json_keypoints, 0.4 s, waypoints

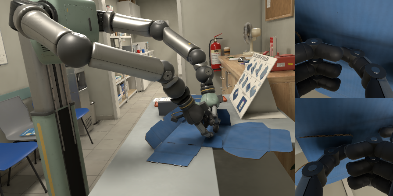R 681 -70 33, 43 33 -84, -9 94 32, 0, tips 0 1 144, 23 11 108, 0 11 108, -23 11 108. L 689 17 18, 19 -36 -91, 15 93 -34, 0, tips 0 0 144, 23 -11 108, 0 -11 108, -23 -11 108. Base. Camera 826 -963 393, -38 90 -22, 92 37 -10
{"right": {"points": [628.8, -109.8, 133.5, 681.6, -79.9, 29.4, 679.8, -61.0, 35.9], "thumb": [0.0, 1.1, 144.3], "index": [23.0, 10.9, 108.0], "middle": [0.0, 11.3, 108.1], "ring": [-23.0, 11.2, 108.0]}, "left": {"points": [665.8, 60.9, 127.6, 690.3, 26.7, 14.8, 687.3, 8.1, 21.5], "thumb": [0.0, -0.5, 144.1], "index": [23.0, -10.6, 108.2], "middle": [0.0, -11.1, 108.5], "ring": [-23.0, -10.9, 108.3]}, "base": [0.0, 0.0, 0.000]}

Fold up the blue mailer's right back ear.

{"right": {"points": [628.5, -100.4, 124.7, 681.7, -77.0, 19.2, 680.4, -57.8, 24.8], "thumb": [0.0, 1.1, 144.8], "index": [23.0, 10.8, 108.8], "middle": [0.0, 12.0, 108.6], "ring": [-23.0, 10.7, 108.5]}, "left": {"points": [665.0, 62.1, 117.5, 690.3, 35.9, 1.9, 685.3, 4.0, 13.1], "thumb": [0.0, 21.1, 152.4], "index": [23.0, -10.8, 109.1], "middle": [0.0, -11.6, 108.1], "ring": [-23.0, -10.8, 109.1]}, "base": [0.0, -0.1, 0.000]}
